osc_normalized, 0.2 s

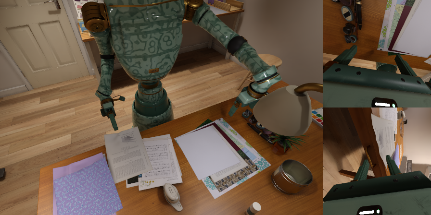R 358 -273 19, 88 11 -46, 46 3 89, 50. L 543 316 134, -20 -2 -98, 10 -99 0, 110. Base. Camera 976 -188 695, -70 19 -69, 29 96 -3

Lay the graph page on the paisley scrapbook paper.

[0.004, 0.007, -0.012, -0.009, 0.009, 0.000, 0.09, 0.000, 0.000, 0.000, 0.000, 0.000, 0.000, -1.00, 0.000, 0.000, 0.000]
